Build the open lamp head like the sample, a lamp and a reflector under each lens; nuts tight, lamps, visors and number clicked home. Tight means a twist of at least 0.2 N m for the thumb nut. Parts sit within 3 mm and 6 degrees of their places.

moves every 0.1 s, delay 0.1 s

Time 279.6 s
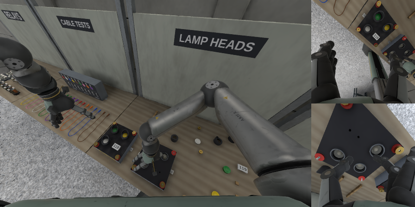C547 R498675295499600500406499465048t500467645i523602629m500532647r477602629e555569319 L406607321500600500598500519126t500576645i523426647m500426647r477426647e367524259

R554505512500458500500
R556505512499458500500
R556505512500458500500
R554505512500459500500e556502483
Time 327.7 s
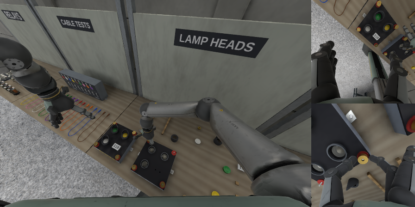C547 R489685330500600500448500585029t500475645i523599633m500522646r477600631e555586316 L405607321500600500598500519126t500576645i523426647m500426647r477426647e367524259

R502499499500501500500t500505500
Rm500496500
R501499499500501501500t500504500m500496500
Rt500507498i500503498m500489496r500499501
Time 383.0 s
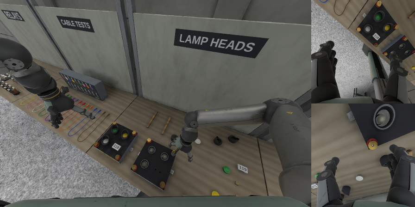C547 R546677307500600500425500566114t500434645i523565647m500565647r477565647e613575300 L405608321500600500598500519126t500576645i523426647m500426647r477426647e367524259

R554508488500471501500t500508500i500490500m500490500r500490500e542489463
R555508488500470500500t500506500i500489500m500490500r500489500
R553507489500470500500t500505500i500489500m500490500r500489500
R554508488500470500500t500506500i500489500m500490500r500488500
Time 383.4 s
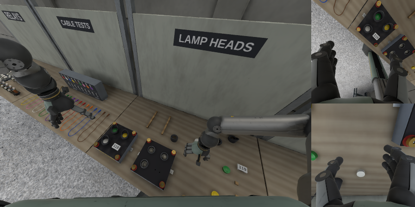C547 R569681302499600500404499528094t500442646i523552647m500553647r477552647e630571282 L405608321500600500598500519126t500576645i523426647m500426647r477426647e366524260

R554507489500470500500t500507500i500489500m500490500r500488500
R554507488500469500500t500508500i500488500m500489500r500488500
R553508489500469500500t500509500i500490500m500489500r500495500
R554508489500470500500t500509500i500495500m500496500r500495500
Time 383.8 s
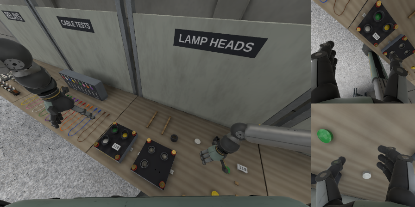C547 R590684298499600500401499489077t500448646i523541647m500542647r477540647e639569267 L405608321500600500598500519126t500576645i523426647m500426647r477426647e366524260

R554508489501470500500t500510500i500497500m500496500r500496500
R552507489501470500500t500510499i500498500m500497499
R553507489500470500500t500501499
R553507490500470500500t500515497i500490498m500489498r500490498
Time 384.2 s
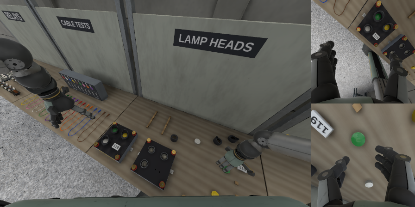C547 R616688293499600500418499443060t500459645i523536647m500536646r477536647e645565246 L405608321500600500598500519126t500576645i523426647m500426647r477426647e366524260

R552508490501470500500t500502500i500499500m500499500r500499500
R549507490501472500500t500503500i500499500m500500501r500499500
R544507491501475500500i500504501m500504501r500504501
R529509494500483500500
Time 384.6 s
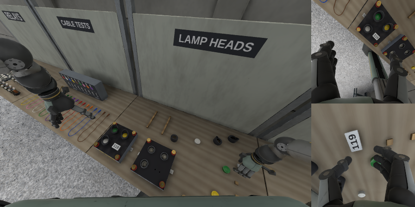C547 R638691289499600500448500415054t500463645i523534647m500534647r477533647e646564239 L405608321500600500598500519126t500576645i523426647m500426647r477426647e366524260

R515511496500491499500
R504508498
R500502499r500501500
hold
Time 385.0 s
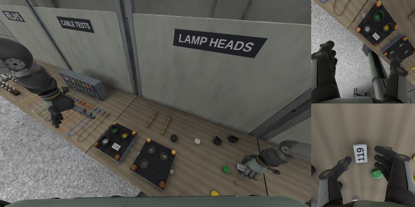C547 R642695288500600500455500411055t500463645i523535647m500535647r477535647e646565240 L405608321500600500598500519126t500576645i523426647m500426647r477426647e366524260

hold
hold
hold
R498499499
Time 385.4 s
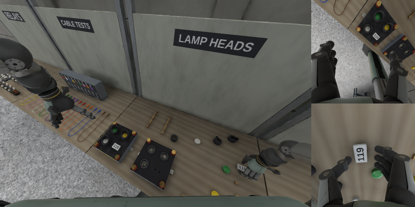C547 R642695288500600500455500411055t500463645i523535647m500535647r477535647e646565240 L405608321500600500598500519126t500576645i523426647m500426647r477426647e366524260

hold
hold
R499499499
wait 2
R502500501t500503500i500496500m500496500r500496500
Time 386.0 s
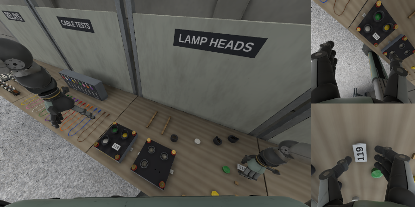C547 R641695288500600500455500411055t500463645i523535647m500535647r477535647e646565240 L405608321500600500598500519126t500576645i523426647m500426647r477426647e366524260

R504501502t500505500i500495500m500495500r500495500
R504503502i500495500m500495500r500495500
R503506501t500505500i500496500m500495500r500495500
R501508500t500501500i500499500m500499500r500499500
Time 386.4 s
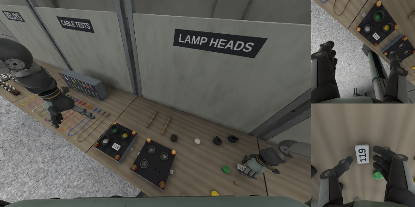C547 R643696289500600500455500411047t500466645i523531647m500531647r477531647e646565241 L405608321500600500598500519126t500576645i523426647m500426647r477426647e366524260

R500508499t500507499i500496499m500496499r500496499
R500506499t500502500i500498500m500499500r500499500
R499504499t500505499i500497499m500497499r500497499
Rt500500501i500501500m500500501r500500501
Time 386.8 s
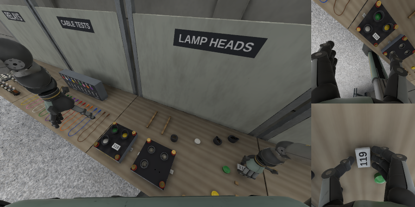C547 R643699289500600500455500411040t500470644i523528647m500528646r477528646e645567244 L405608321500600500598500519126t500576645i523426647m500426647r477426647e366524260

Ri500501500r500500501
Rm500501500r500501500
Rt500499500
Rt500502499i500499500m500497499r500497499
Rt500506500i500495500m500495500r500495500
Rt500505500
Rt500505500i500495500m500496500r500496500
